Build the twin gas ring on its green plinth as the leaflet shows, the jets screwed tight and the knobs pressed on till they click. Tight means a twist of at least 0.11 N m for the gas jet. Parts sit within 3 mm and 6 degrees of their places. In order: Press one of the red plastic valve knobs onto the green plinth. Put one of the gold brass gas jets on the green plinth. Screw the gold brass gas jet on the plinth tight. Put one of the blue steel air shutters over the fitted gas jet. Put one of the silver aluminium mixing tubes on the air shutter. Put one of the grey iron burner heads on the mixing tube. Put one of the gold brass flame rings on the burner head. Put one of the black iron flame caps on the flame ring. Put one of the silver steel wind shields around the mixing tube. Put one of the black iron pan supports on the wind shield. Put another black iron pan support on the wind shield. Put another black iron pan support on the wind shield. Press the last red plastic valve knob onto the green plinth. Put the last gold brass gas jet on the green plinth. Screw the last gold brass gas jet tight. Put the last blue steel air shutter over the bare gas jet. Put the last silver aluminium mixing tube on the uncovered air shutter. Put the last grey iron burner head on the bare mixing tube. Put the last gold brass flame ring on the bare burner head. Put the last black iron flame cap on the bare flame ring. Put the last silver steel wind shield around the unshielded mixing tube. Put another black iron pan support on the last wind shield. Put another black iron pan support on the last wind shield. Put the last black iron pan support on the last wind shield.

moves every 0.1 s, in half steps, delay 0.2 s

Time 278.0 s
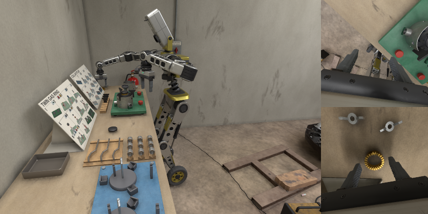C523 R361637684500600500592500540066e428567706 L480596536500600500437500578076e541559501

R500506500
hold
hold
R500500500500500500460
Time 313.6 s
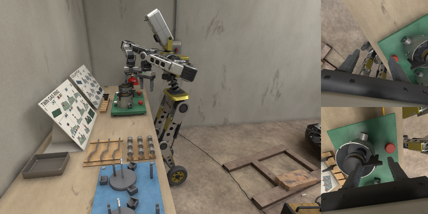C523 R445605615500600500599500514062e427540684 L480596536500600500419500559071e541559501

R500478500
R500488500
hold
hold
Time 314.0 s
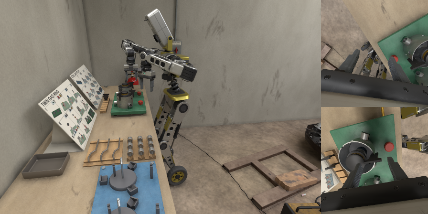C523 R445601616500600500599500514062e427538685 L480596536500600500419500559071e541559501

hold
R500508500500500500505
R501516501
R501520501
R501520499
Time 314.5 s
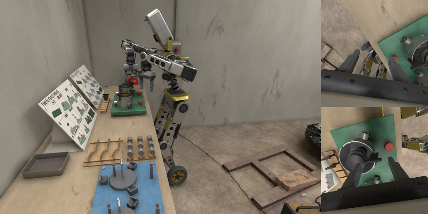C523 R445601616500600500599500514067e427538685 L480596536500600500419500559071e541559501

R501516499
R500510500
hold
hold
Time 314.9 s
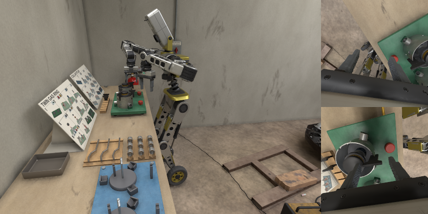C523 R445605615500600500599500514067e427540684 L480596536500600500419500559071e541559501

R500500500500500500460
R500500500500500500460
R500500500500500500460
R500500500500500500490
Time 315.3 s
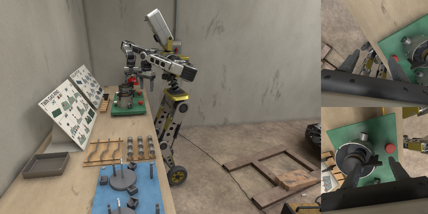C523 R445606616500600500599500514058e427540684 L480596536500600500419500559071e541559501

R500500500500500500490
R500500500500500500490
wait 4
R500500500500500500515
hold
hold
